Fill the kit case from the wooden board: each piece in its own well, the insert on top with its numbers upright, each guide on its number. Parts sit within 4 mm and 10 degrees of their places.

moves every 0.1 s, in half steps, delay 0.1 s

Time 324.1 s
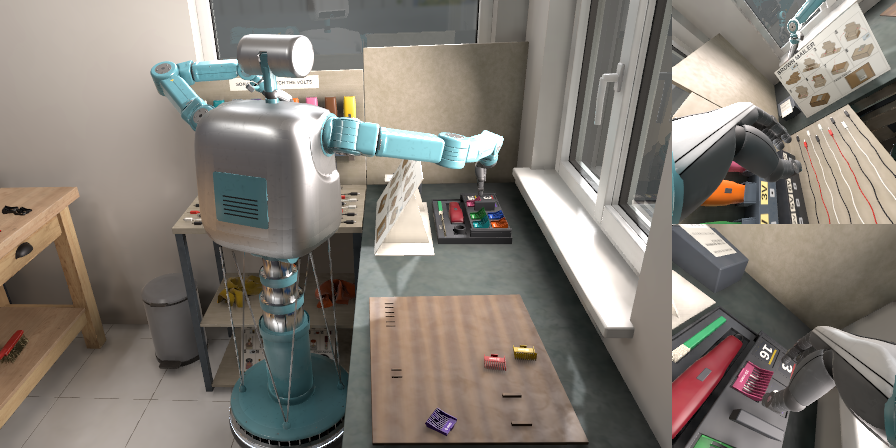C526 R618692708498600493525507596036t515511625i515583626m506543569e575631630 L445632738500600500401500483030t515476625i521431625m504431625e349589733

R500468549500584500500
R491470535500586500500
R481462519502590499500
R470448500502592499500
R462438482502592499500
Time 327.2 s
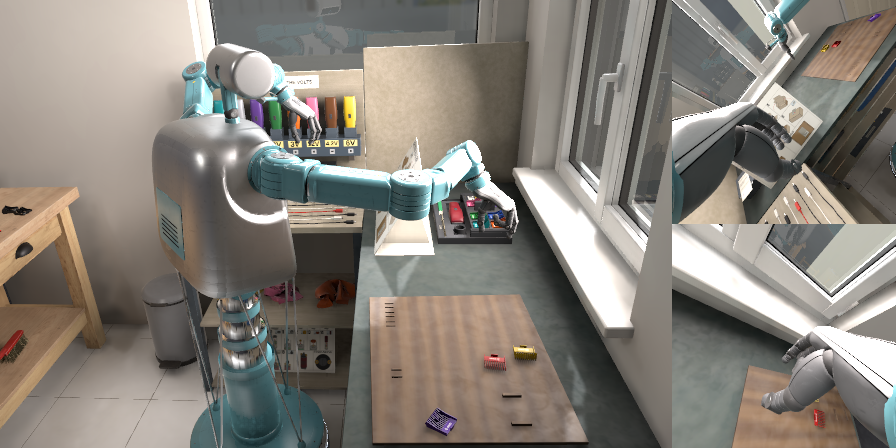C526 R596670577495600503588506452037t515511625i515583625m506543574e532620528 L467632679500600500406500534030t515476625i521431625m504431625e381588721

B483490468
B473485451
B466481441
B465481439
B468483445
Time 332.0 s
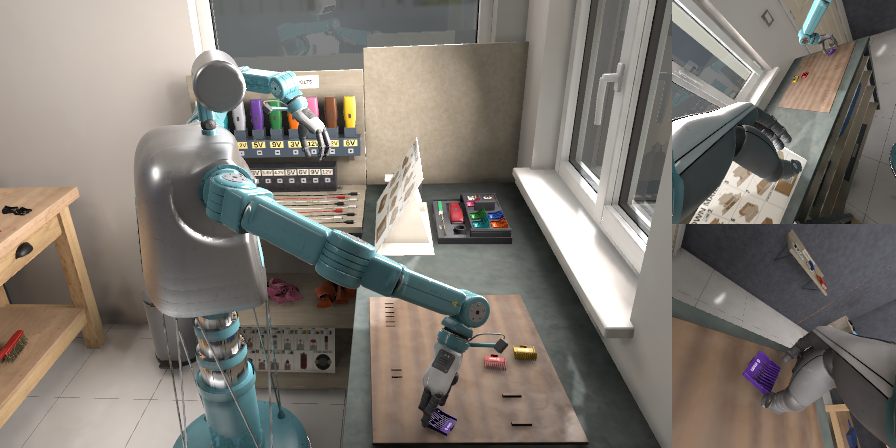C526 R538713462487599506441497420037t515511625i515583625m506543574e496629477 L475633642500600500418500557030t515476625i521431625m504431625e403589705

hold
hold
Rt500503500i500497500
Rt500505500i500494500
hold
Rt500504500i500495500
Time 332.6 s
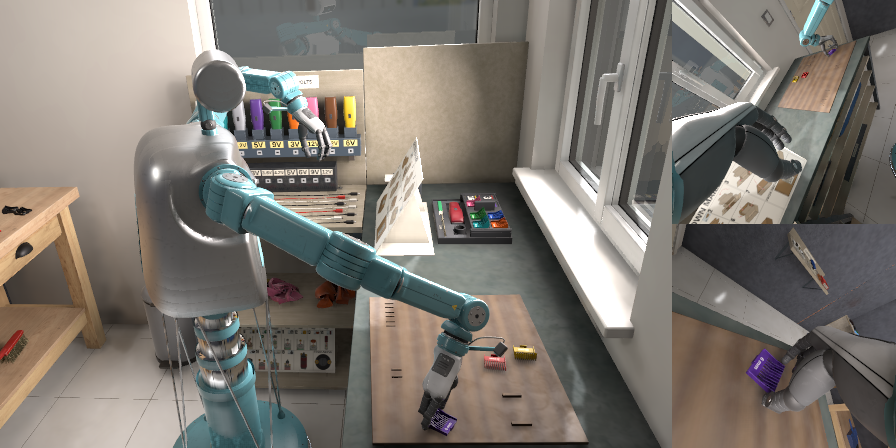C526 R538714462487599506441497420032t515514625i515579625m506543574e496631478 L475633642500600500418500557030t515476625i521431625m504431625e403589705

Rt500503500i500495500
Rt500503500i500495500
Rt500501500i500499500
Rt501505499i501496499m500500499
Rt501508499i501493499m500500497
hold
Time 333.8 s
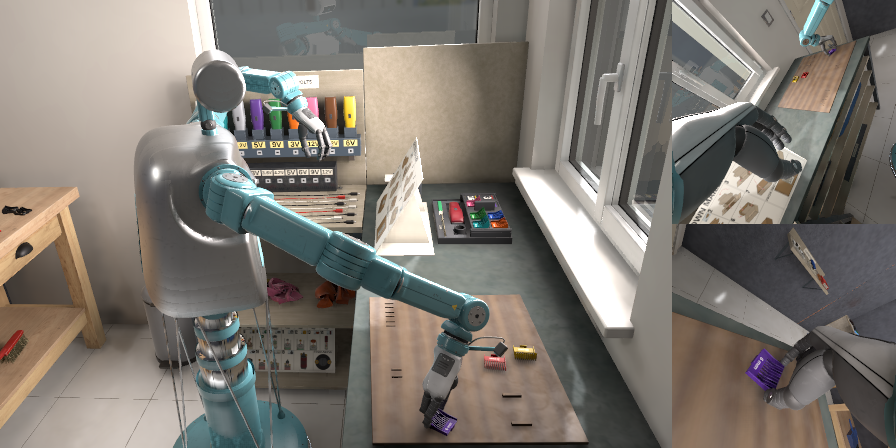C526 R538714462487599506441497420027t515517624i515575625m506544567e496631478 L475633642500600500418500557030t515476625i521431625m504431625e403589705

hold
Rm500500497
R502486499
R503462501500498500500
R510434499500492500500m500501499
R520410497500484500500e493452479
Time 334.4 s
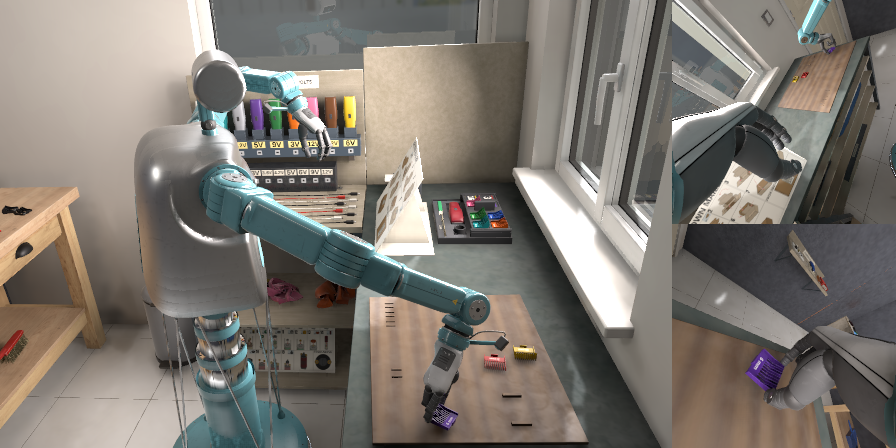C526 R538709462487599506442497419027t515517624i515575625m506544564e496629476 L475633642500600500418500557030t515476625i521431625m504431625e403589705

R542404493500466500500
R566414493500446500500
R586440490500428500500
R602468489500414500500
R607488491498406501500
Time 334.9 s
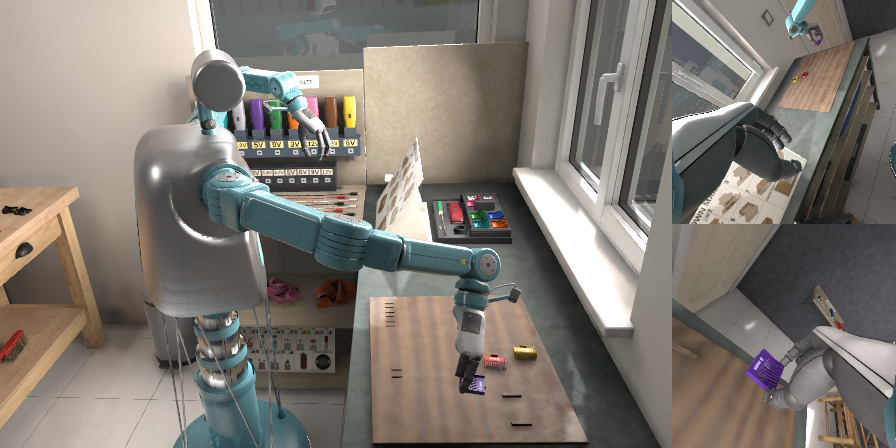C526 R557688459486599499491498400027t515517624i515575625m506545563e496619475 L475633642500600500418500557030t515476625i521431625m504431625e403588705

R603498497498404501500
R592502507499404498500e500494500
R581502518501404497500
R568502531501404497500
R557502541501404497500
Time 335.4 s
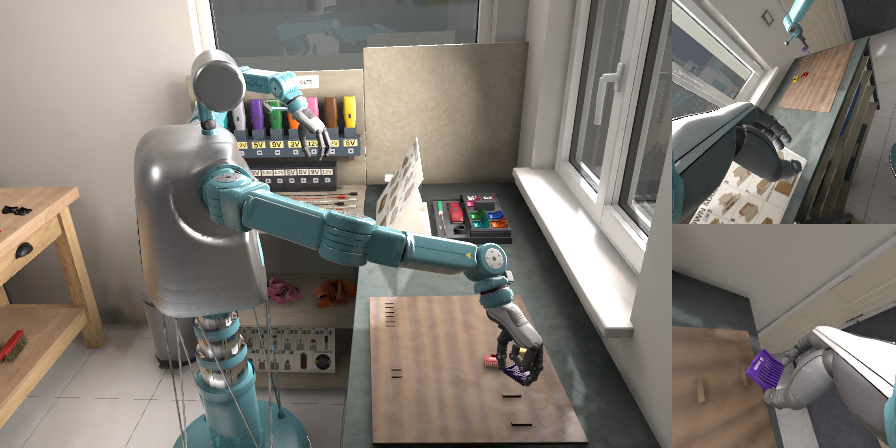C526 R578687461490599489563497423027t515517624i515575625m506545563e497618477 L475633642500600500418500557030t515476625i521431625m504431625e403588705

R544502552501402497500
R532502561502402499500
R519502572502406499500e489500487
R508502580502410499500e490500491
R496502591502412499500e494506494
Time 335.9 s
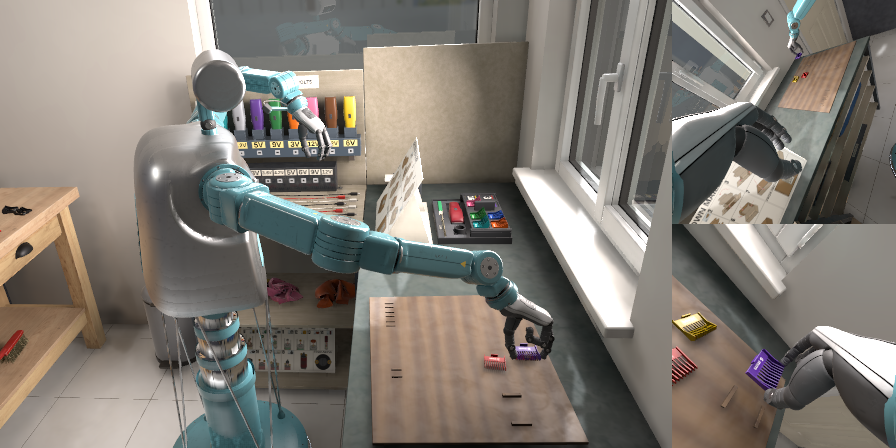C526 R588687479503599486600497506027t515517624i515575625m506545563e494619472 L475632642500600500418500557030t515476625i521431625m504431625e403588705

R485502599502412499500e499514496
R480502599502418499500e501514502
R478502580502436499500
R482500555503458501500
R489502527503480501500
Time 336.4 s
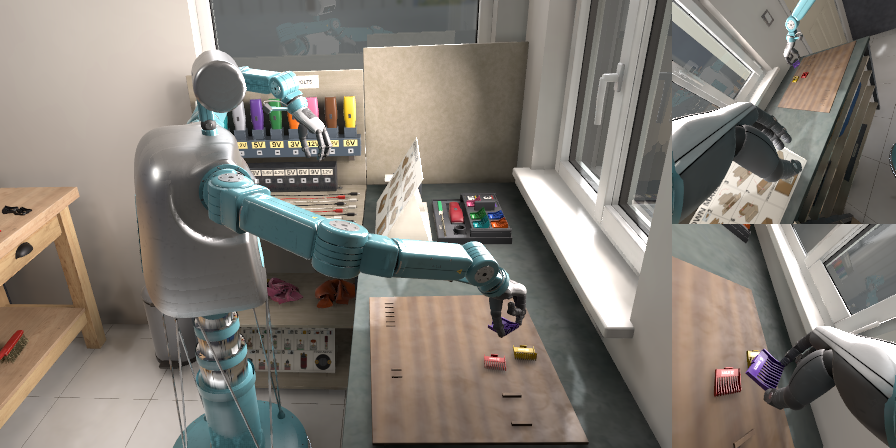C526 R584688499511599490579497561027t515517624i515575625m506545563e494621472 L475633642500600500418500557030t515476625i521431625m504431625e403589705

hold
Rt501508499
hold
hold
hold
B502502503
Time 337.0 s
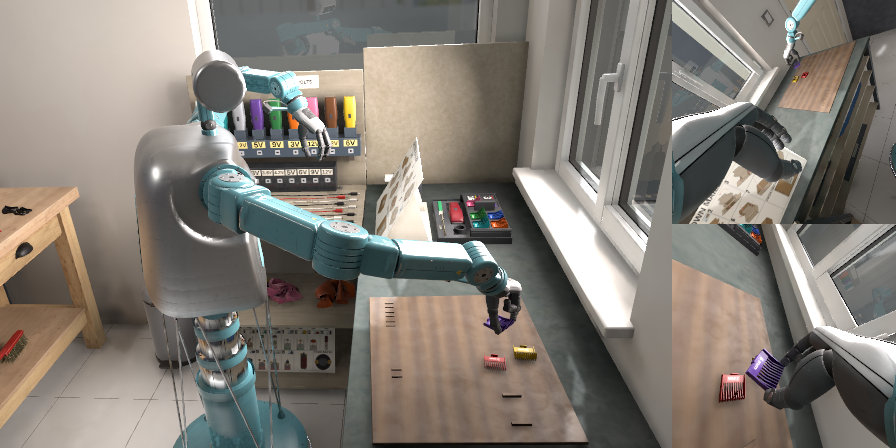C526 R583688501511599492576497565027t515517624i515575625m506545563e494622472 L475633642500600500418500557030t515476625i521431625m504431625e403589705

B511508515
B523518533
B533527549
B538532557
B538532556
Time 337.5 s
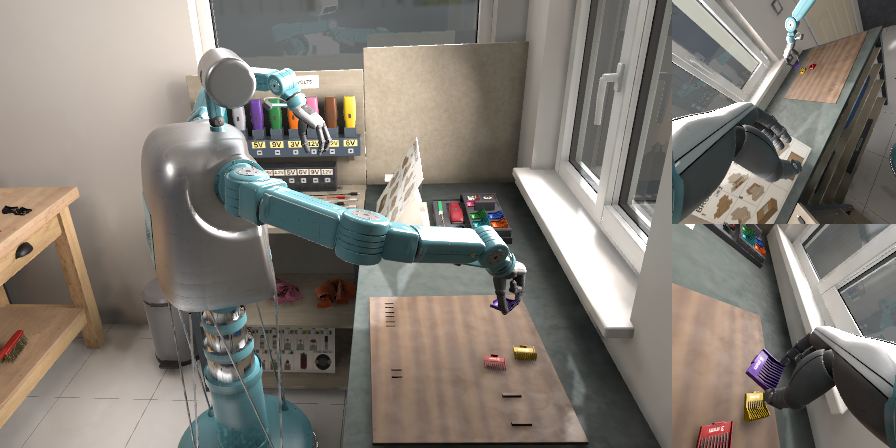C526 R594688527512599493570496572027t515517624i515575625m506545563e508622490 L475632657500600500413500550030t515476625i521431625m504431625e397589714

B532526547
B521517531
B509507514
B509504513
B521508527
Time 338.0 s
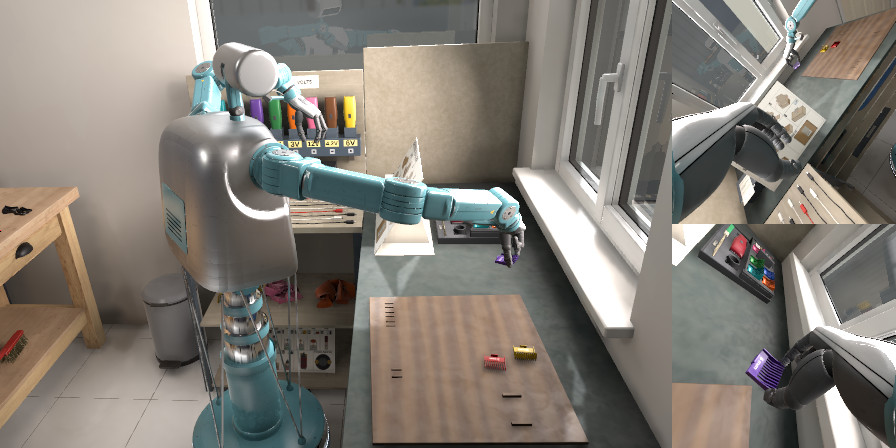C526 R608688573513599494558497581027t515517624i515575625m506545563e529622525 L470633684500600500407500536030t515476625i521431625m504431625e384589729

B535515545
B543520556
B545521558
R499496496 B539518550
B528513536
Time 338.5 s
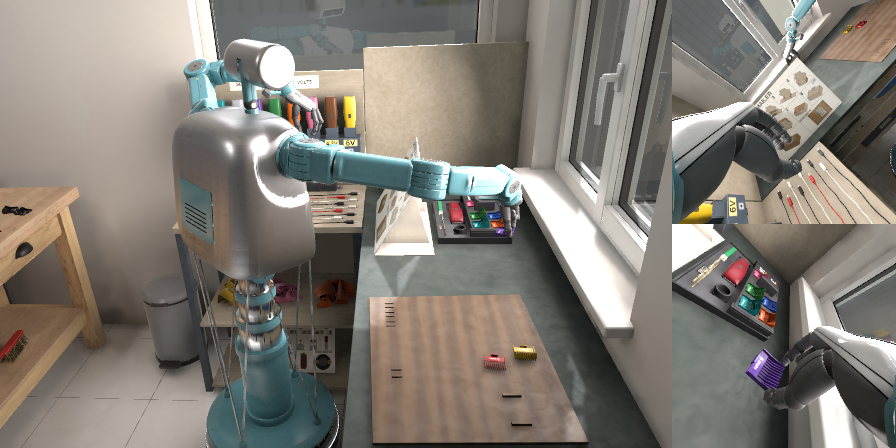C526 R621688628514599497543497590027t515517624i515575625m506545563e553622568 L465633712500600500402500519030t515476625i521431625m504431625e372589740

B514506518
B509502512
B518502522
B534506540
B546509554
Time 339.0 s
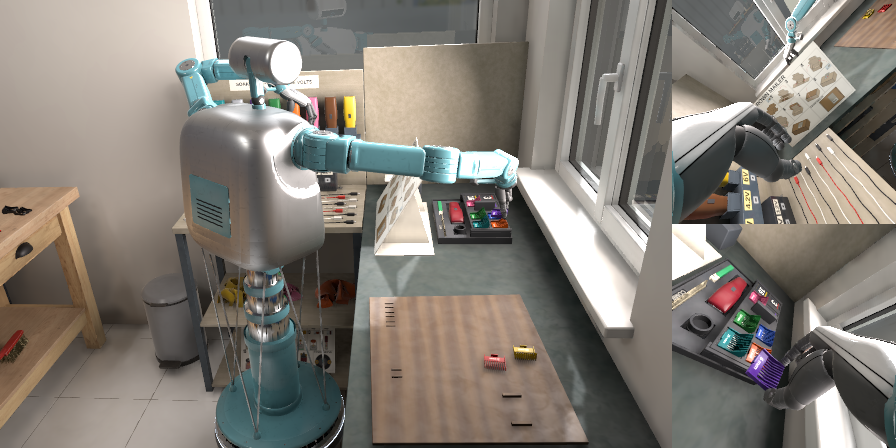C526 R624687654514599499534496594027t515517624i515575625m506545563e563622591 L461632723501600501400500510030t515476625i521431625m504431625e366589745

B549510558
B545509553
B534507540
B518504522
hold
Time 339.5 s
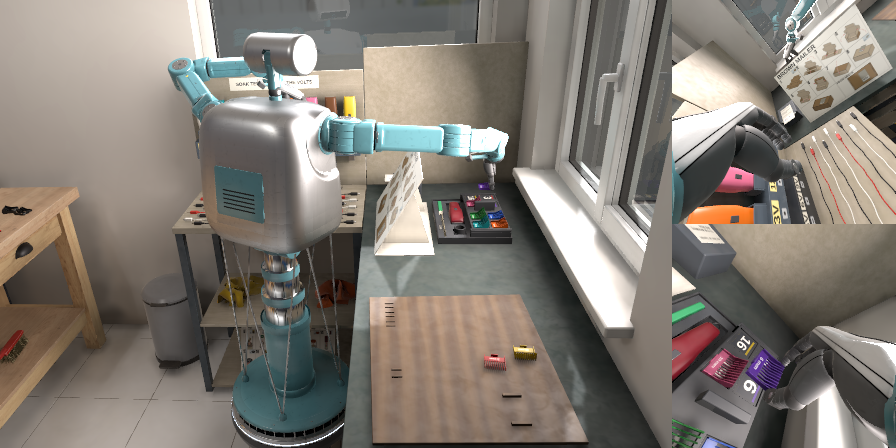C526 R626688711514599501516497599027t515517624i515575625m506545563e577622632 L454633750500600500400500491030t515476625i521431625m504431625e357589751

hold
hold
hold
hold
hold
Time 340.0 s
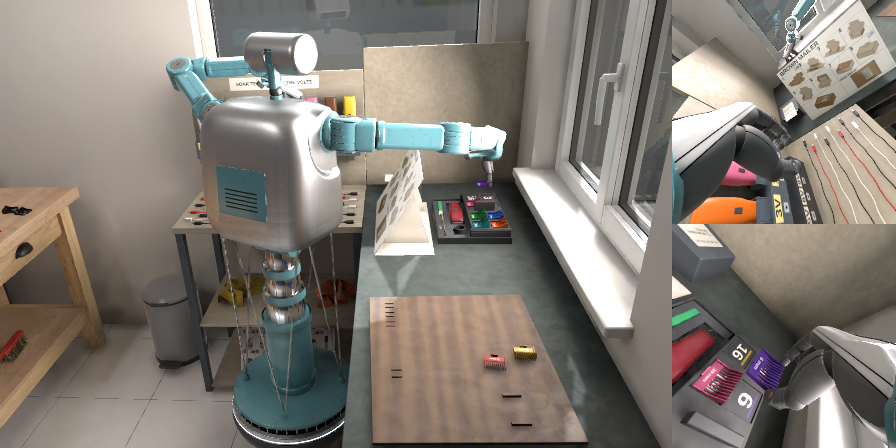C526 R626688711514599501516497599027t515517624i515575625m506545563e576622631 L453633749500600500400500491030t515476625i521431625m504431625e357589750

hold
hold
R504500499
R515500484500496500500
R527508469500492500500
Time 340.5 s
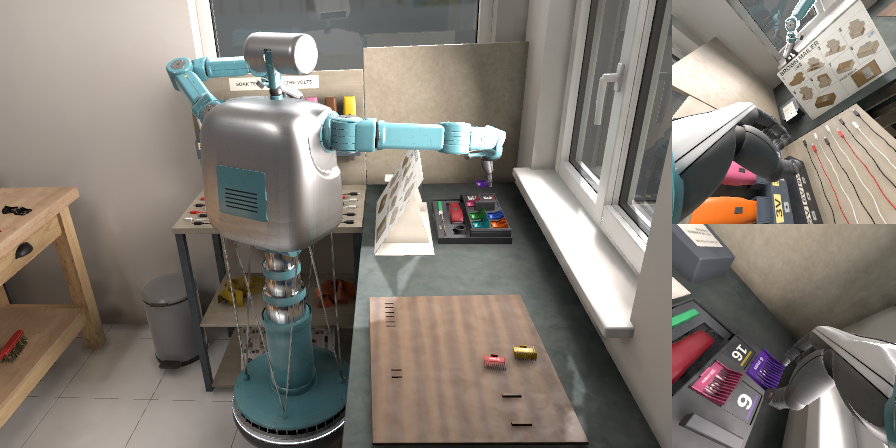C526 R627688711514599501516497599027t515517624i515575625m506545563e576622631 L453633749500600500400500491030t515476625i521431625m504431625e357589751

R528538466501492502500
R522568473501492502500
R512574485
R504558494499498498500
R502530499
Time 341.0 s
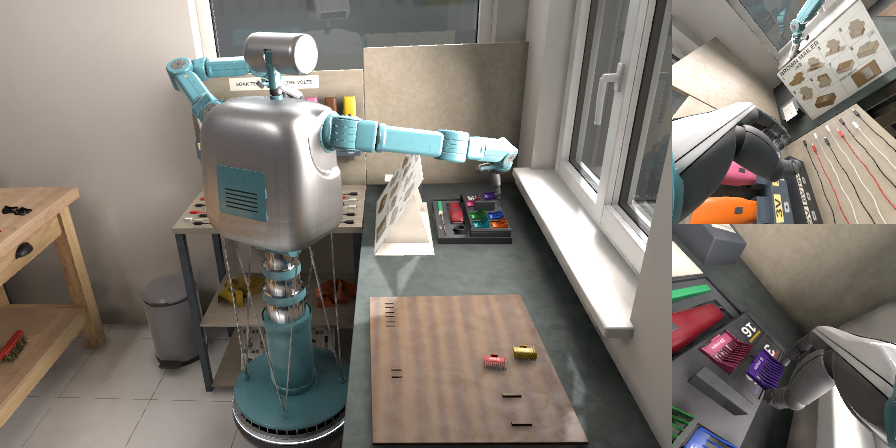C526 R632700704513599502510496599027t515517624i515575625m506545563e575631636 L453633749500600500400500491030t515476625i521431625m504431625e357589751

R500510500
hold
hold
hold
Rt502508499i500492499
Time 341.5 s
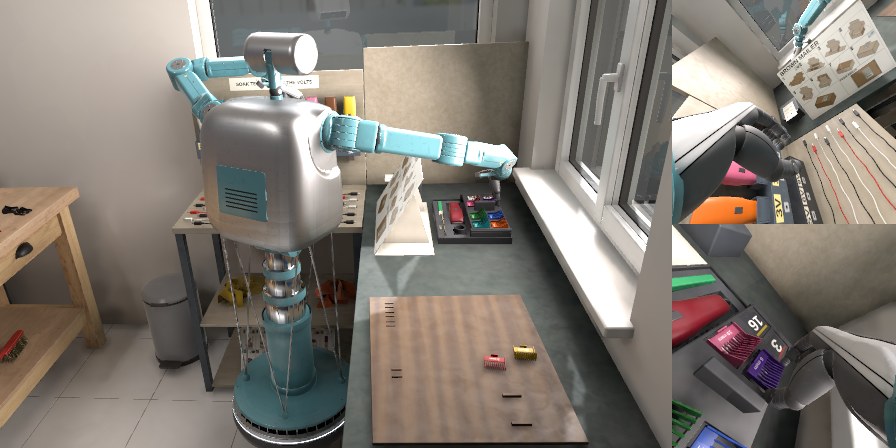C526 R632703704514599502510497599027t515517624i515575625m506545563e575632636 L453633749500600500400500491030t515476625i521431625m504431625e357589751

hold
R500498500
hold
hold
hold
R502502499498496501500
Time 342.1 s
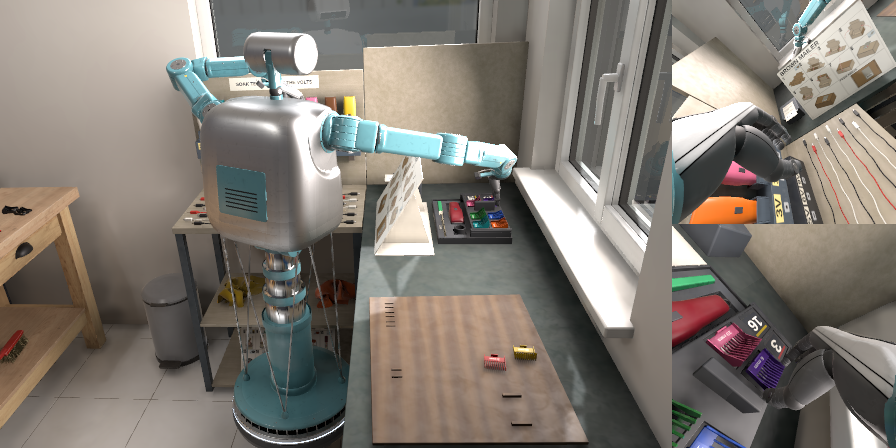C526 R632703704514599502510497599027t517517624i515575625m506545563e575632636 L453633749500600500400500491030t515476625i521431625m504431625e357589751

R502504499499492503500t499508499
R501508502501490502500
R500508500
R500506500
hold
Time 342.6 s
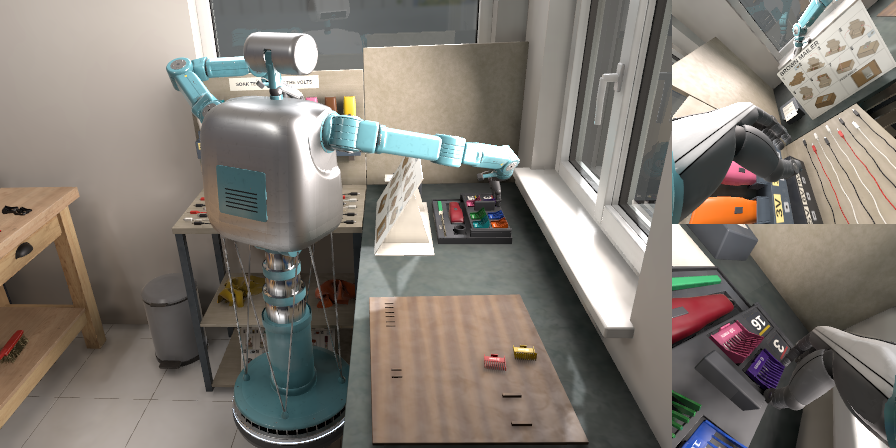C526 R632704704512599503504497600027t516517624i515575625m506545563e574634639 L453633749500600500400500491030t515476625i521431625m504431625e357589751

hold
R500502500
Rt500506499i501494499
Rt500502500i500498500
Rt500499500i500501500
Rt500499500i500501500
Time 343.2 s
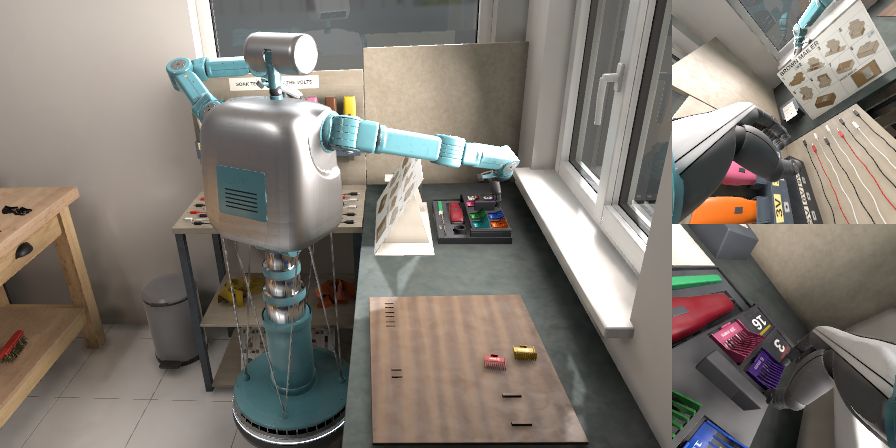C526 R632704704512599503504497600028t515517624i515576625m506545563e574634639 L453633749500600500400500491030t515476625i521431625m504431625e357589751

Rt500498500i500502500
Rt500498500i500502500
hold
Rt501498500
Rt501498500
Rt501498500
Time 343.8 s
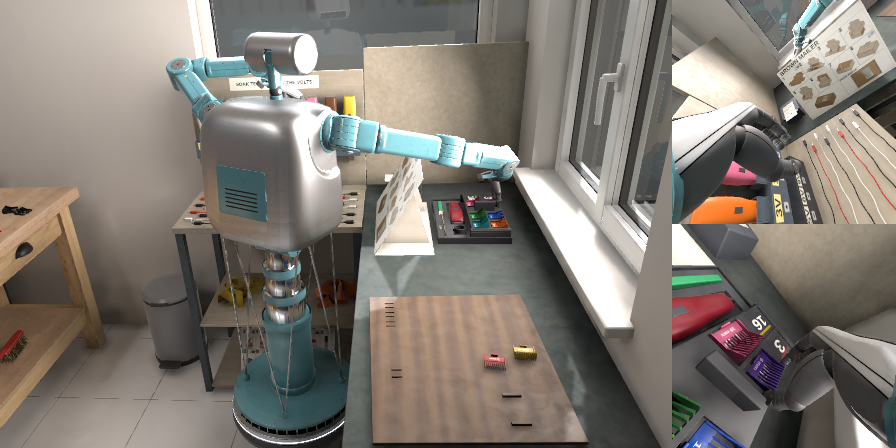C526 R632704704512599503504497600031t515515624i515578625m506545563e574634639 L453633749500600500400500491030t515476625i521431625m504431625e357589751

Rt501498500
hold
hold
R500480500
R498456501t501495501i500503500
R496432506501504496500t499496500i500504500m500499505
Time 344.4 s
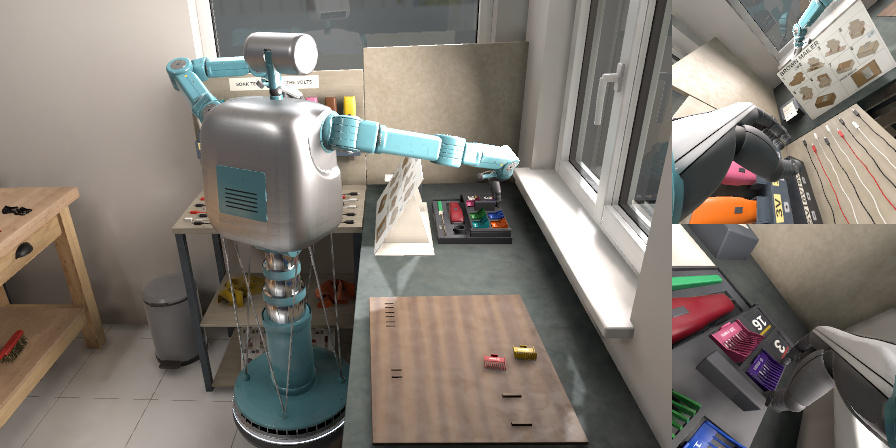C526 R632702704512599502504497600033t516513624i515578625m506545563e575631637 L453633749500600500400500491030t515476625i521431625m504431625e357589751

R490428512499506492500t499498500m500498507e511448460
R482450521498504488500m500499508
R479482525497502486500m500500506
R485500518m500501504
R494500506
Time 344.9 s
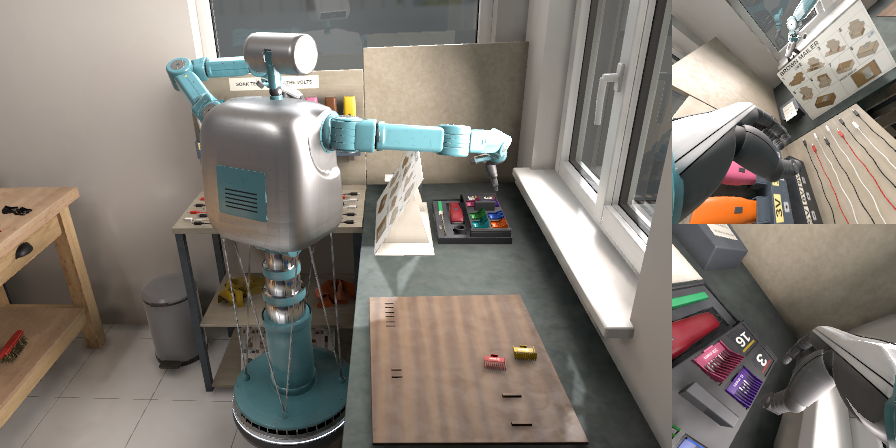C526 R629690709521598501507498600037t515510624i515582625m506543572e576623631 L453633749500600500400500491030t515476625i521431625m504431625e357589751

R498500501502500499500i501501500
R500500500m500500501
hold
B496500495
B485501483
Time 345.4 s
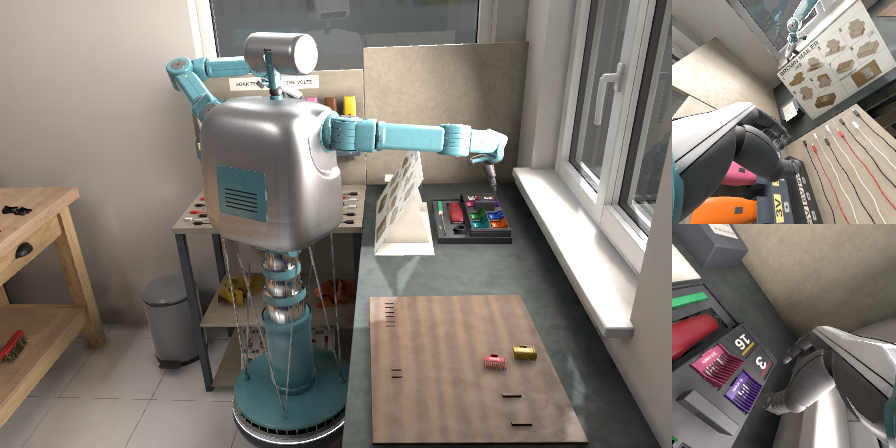C526 R629690709522598501507497600038t515510624i515583625m506544574e576623629 L453633749500600500400500491030t515476625i521431625m504431625e357589750

B470502465
B456503450
B448504440
B445504437
B448504440
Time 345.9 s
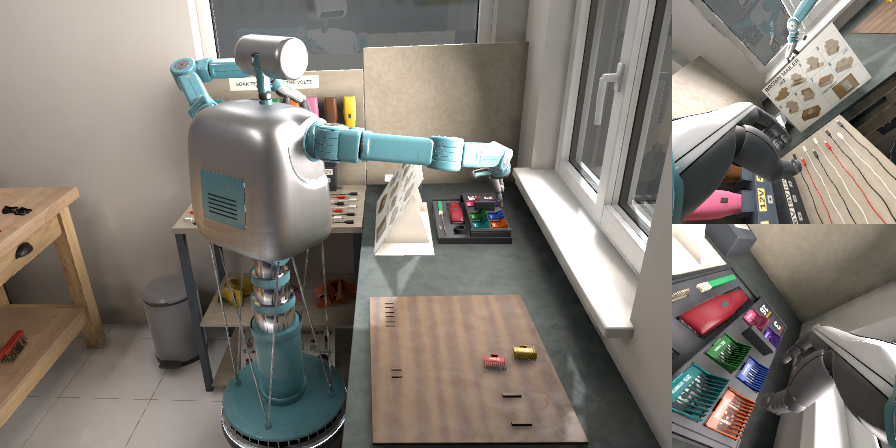C526 R624690660522598498524497597038t515510624i515583625m506544574e556623586 L458632729500600500400500508030t515476625i521431625m504431625e364589746

B457503449
B470502464
B485501482
B492499489
B486496481
